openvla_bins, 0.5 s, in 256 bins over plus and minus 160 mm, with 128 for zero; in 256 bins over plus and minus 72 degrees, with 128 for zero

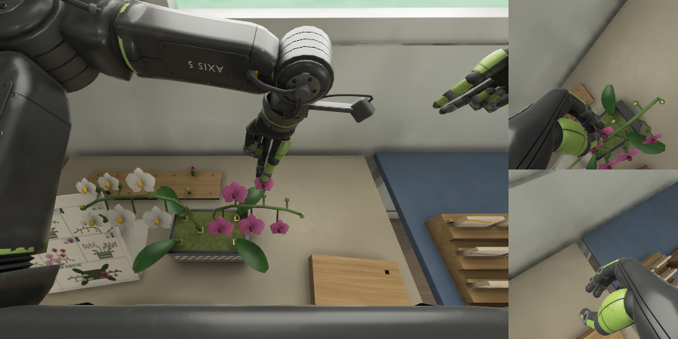R 365 -128 397, -55 50 67, 75 -7 66, 25, tips 15 27 124, 23 67 125, 6 67 125, -10 40 66, -21 39 60. L 21 11 416, -24 88 41, 3 43 -90, 0, tips 14 -39 125, 24 -54 126, 6 -54 125, -10 -41 61, -22 -40 55. Base. Head 0 54. Camera 684, 0 -58 -81

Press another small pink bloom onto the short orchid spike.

127 128 128 128 128 128 66 128 128 128 128 128 128 128 128 128 128 128 128 128 128 128 129 133 129 128 128 128 0 128 128 128 128 128 128 128 128 128 128 128 128 128 128 128 128 128 128 128 128
